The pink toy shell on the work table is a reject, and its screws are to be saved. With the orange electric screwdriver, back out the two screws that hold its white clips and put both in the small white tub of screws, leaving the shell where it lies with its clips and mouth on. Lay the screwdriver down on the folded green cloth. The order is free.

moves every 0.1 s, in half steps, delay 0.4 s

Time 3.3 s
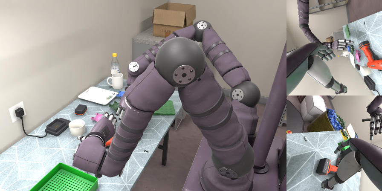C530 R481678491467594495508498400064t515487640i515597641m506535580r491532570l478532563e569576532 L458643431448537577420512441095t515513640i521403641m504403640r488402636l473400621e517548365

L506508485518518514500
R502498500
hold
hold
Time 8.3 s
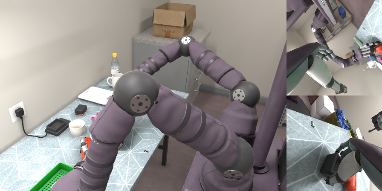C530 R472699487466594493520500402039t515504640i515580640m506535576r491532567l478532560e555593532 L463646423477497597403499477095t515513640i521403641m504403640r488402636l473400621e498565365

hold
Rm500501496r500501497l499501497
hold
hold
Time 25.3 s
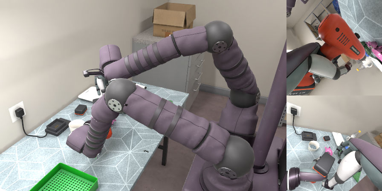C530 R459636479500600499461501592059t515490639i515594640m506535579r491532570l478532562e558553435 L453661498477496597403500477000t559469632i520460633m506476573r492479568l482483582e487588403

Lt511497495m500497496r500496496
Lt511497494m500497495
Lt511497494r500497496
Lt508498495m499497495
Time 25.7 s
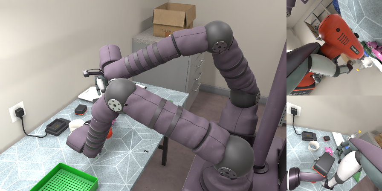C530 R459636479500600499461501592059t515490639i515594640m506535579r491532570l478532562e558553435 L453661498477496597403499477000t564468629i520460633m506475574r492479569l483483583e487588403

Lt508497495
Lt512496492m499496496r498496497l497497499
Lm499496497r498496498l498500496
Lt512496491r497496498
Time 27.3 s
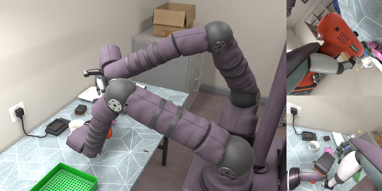C530 R459636479500600499461501592059t515490639i515594640m506535579r491532570l478532562e558553435 L453661498477496597403499477000t577465623i520460633m505475574r492479569l481482580e487588403

L492480503507472525500
L494472503507476521500
L496468503504480518500
L498466502
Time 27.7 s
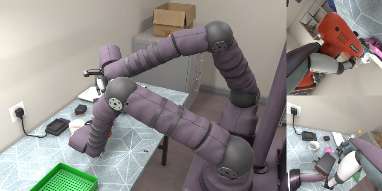C530 R459636479500600499461501592059t515490639i515594640m506535579r491532570l478532562e558553435 L452660498471491595405493471000t577465623i520460633m505475574r492479569l481482580e488586402

L500466502
L502470502
L502478502
L502484500496500499500
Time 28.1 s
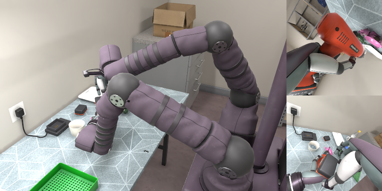C530 R459636479500600499461501592059t515490639i515594640m506535579r491532570l478532562e558553435 L450656498461483590410484458000t577465623i520460633m505475574r492479569l481482580e489583401

hold
hold
hold
Rt500506500i500495500 L502496502
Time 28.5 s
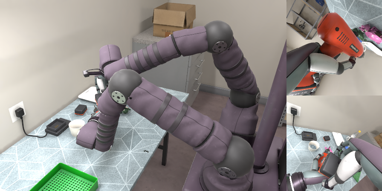C530 R459636479500600499461501592059t515490639i515594640m506535579r491532570l478532562e558553435 L450652498460482590411483457000t577465623i520460633m505475574r492479569l481482580e491580400

hold
Rt500506500i500495500
Rt500505500i500495500
Rt500505500i500495500
Rt500505500i500495500
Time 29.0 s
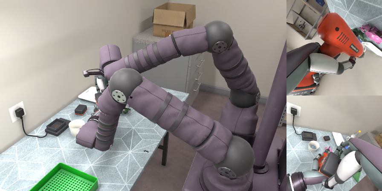C530 R459636479500600499461501592055t515494640i515591640m506535579r491532570l478532562e558553435 L450652498460483590411483457000t577465623i520460633m505475574r492479569l481482580e491579400

Rt500504500i500495500
Ri500495500
Rt500498500i500499500
Rt500513500i500486498m500500499r500500499l500500499
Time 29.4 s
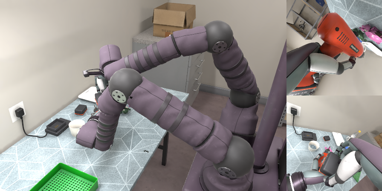C530 R459636479500600499461501592045t515500640i515585640m506535579r491532570l478532562e558553435 L450652498460483590411483457000t577465623i520460633m505475574r492479569l481482580e491579400

Rt501528498i502471494m500500496r500500496l500500497
Rt502540494i503461488
Rm500500496r500500496l500500497
Rt502540493i503461487m500500496r500501496l500501497
Rm500500496l500501497
Ri503460487m500500496r500501497l500501497
Rm501500496r500501497l500501497
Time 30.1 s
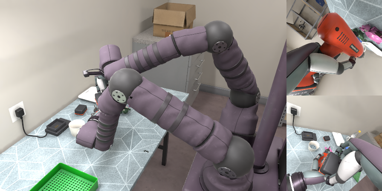C530 R459636479500600499461501592039t515503640i515580640m506535576r491532567l478532560e558554435 L450652498460483590411483457000t577465623i520460633m505475574r492479569l481482580e491579400

hold
Rm500501497r500501497l499501498
hold
hold
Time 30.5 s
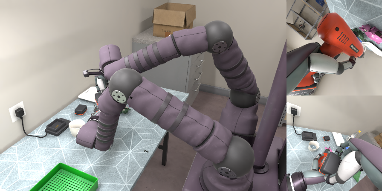C530 R459636479500600499461501592039t515504640i515580640m506535571r491533562l478533556e558553435 L450652498460482590411483457000t577465623i520460633m505475574r492479569l481482580e491579400

Rm500501498r500502499l500501499
hold
R504498501502500500500
hold
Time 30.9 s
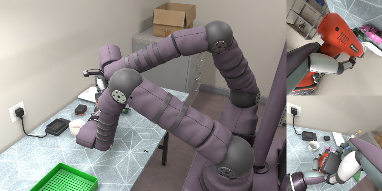C530 R459636479500600499460501592039t515504640i514580640m507536567r491535559l477534553e558553435 L450652498460482590411483457000t577465623i520460633m505475574r492479569l481482580e491579400

hold
Lt495510505i501489506m500500508r500500509l498497509
Lt490513507m500498511r500498511l496496511
Lt490514506i501491505m501498511r501498511l496495510
Lt493508504i500496503m501497511r501497511l497494510
Lt498502501m500496511r500496511l498493510
Lt500498501m499497510r499496511l498492510
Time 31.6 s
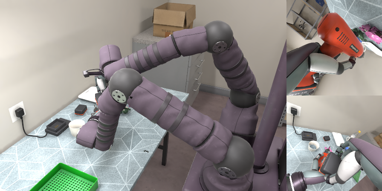C530 R459636479500600500460500592040t515504640i514580640m507537565r491537558l477535552e558554435 L450652498460482590412483457000t577466623i520458634m505475575r491479571l481482582e491579400

L502498502500500500500t498496501m499499507r499498508l499491509
L502496502t490496504m500501506r500500506l499490509
Rt500538493 L502500502t490498503m500501505r500501505l500495506
Lt495502503m500501505r500501505l500501503
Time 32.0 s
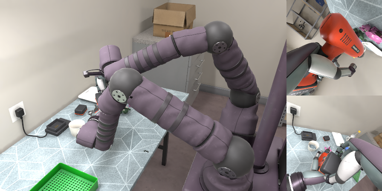C530 R459636480500600500461500592039t516505640i514580640m507537565r491537558l477535552e558554434 L450652498459483590411483457005t566480630i521448641m506472591r492476587l476475597e491579400

Lt501502501m500501505r500500505l501505500
R504494499 Lm500501505r500500505l501506500
L500496500t502502500m500500505r500500506l502506499
R506498503500502500500 Lt501503501m500500506r500500505l502505500
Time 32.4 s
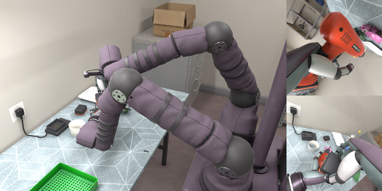C530 R459636480500600500461500592039t516505640i514581640m507537565r491537558l477535552e558554434 L450652498459482590412483457001t558475633i521448641m505471600r492474597l475464608e491579400

Lt499500501m500500506r500499505l500500502
Lt497496502m500500506r500499505l499494505
Lt496492502m500499506r500499505l497488508
L500498500500502498500t497490501m500499506r500499505l498488507
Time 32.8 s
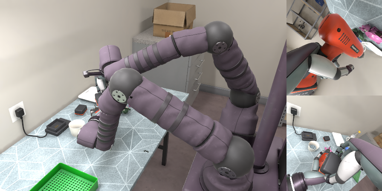C530 R459636480500600500460500592039t515505640i514581640m507537565r491537558l477535552e558554434 L450652498459482590412483456002t559478634i521448641m505472607r492475604l476470609e491579400

L502500502500504498500t499494501m500499506r500499505l499487507
L504500503499506496500t500501500m500499504r500499504l499489505
Rt500538493 L504502503499510496500t501510500l499495502
L504504503499512494500t500518499l500505498
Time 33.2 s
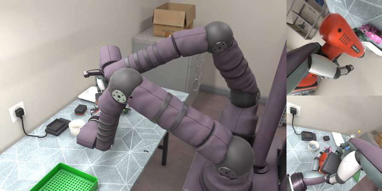C530 R459636480500600500461500592039t515505640i514581640m507537565r491537558l477535552e558554434 L450652498459482589412483456001t557476637i521448641m505472615r492474611l475466614e491579400

L503506504499514494500t499520499l501509496
L503508504501516492500l501511494
L503508504501516492500t497501501l502512493
R504492499 L504508503501516492500t492494503l503512492
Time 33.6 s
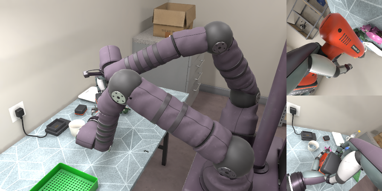C530 R459636480500600500461500592039t515505640i514581640m507537565r491537558l477535552e558554434 L450652498461482590411484458000t556474637i521448641m505471621r492472616l473452622e491580400

L504506503501516494500t491489504
Lt495486502l500501500
Lt500486500l498491507
L500502500500504498500t502486499l496488508
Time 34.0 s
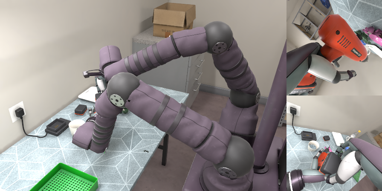C530 R459636480500600500461500592039t515505640i514581640m507537565r491537558l477535552e558554434 L451654499467483593407487465018t555493636i521448641m505471621r492472616l474464615e489583401

Lt503489498l496488507
L500502502t501495499l499490504
Lt500502500l501500499
Lt498509501l503505497
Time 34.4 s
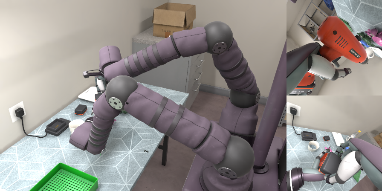C530 R459636479500600500461500592039t516505640i514581641m507537565r491537558l477535552e558554434 L452654499472483595405490470004t547478640i521448641m505471621r492472616l475468613e488585401

R502498500500500500500 L502498500500500500500t498513500
Lt498514500l501504498
Lt498510500
R504496499 Lt499500500
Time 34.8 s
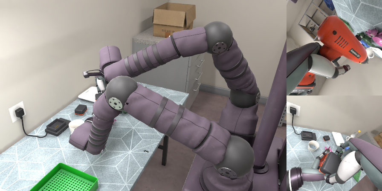C530 R459636480500600500461500592039t516505640i514581641m507537565r491537558l477535552e558554434 L452654499472483595405490470000t549472639i521448641m505471621r492472616l472455620e488585401

Lt500489500
L502498502t500486500
L502500502t500486500
L502504502498504498500t500486499
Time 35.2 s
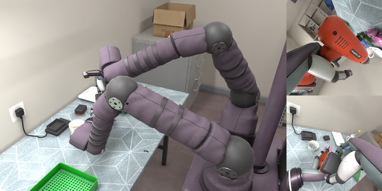C530 R459637480500600500461501592039t515505640i514581641m507537565r491537558l477535552e557554434 L452654499472483594405490470013t546488639i521448641m505471621r492472616l474462617e488585401

L502508502t500489499
Rt499538493 L500512502496506499500t499495500
L500516500496506497500t499503500
L500518500t498510501
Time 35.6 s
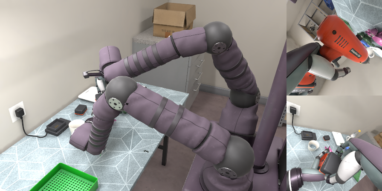C530 R459637480500600499461501592039t515505640i514581641m507537565r491537558l477535552e558554434 L452654499472483594405490470001t546476639i521448641m505471621r492472616l474463616e488585401

L500518500497506496500t498516501
L500516500t498515500
L500510502t498511500
L502506502500504500500t499502500
